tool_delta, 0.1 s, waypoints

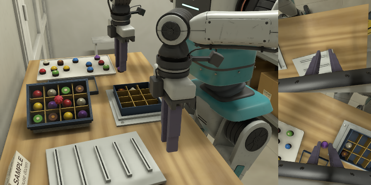R -69 392 1011, -4 99 10, 46 11 -88, 26. L 68 388 532, 0 100 0, 22 0 -97, 28. Base. Camera 475, 0 45 90, 100 0 0

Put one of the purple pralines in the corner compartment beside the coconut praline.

R525570494501501517499 L500499500500501499500 B500500500
